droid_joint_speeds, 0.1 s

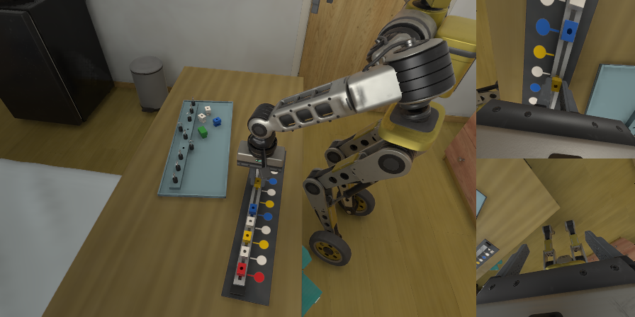R joints 123 18 -87 98 -57 98 -97, 341 -16 300, 0 0 -100, 0 -100 0, 110. L joints 36 120 -72 109 -74 53 -78, 204 557 35, 1 0 -100, 91 41 1, 17. Torso joints 367. Base. Camera -30 984 641, 39 -56 -73, -81 -59 1

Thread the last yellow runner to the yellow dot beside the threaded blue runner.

[0.00, 0.00, 0.00, 0.00, 0.00, 0.00, 0.00, 0.00, 0.10, 0.01, -0.23, -0.43, 0.27, 0.02, -0.58, 1.00, 0.000, 0.000, 0.000, 0.00]
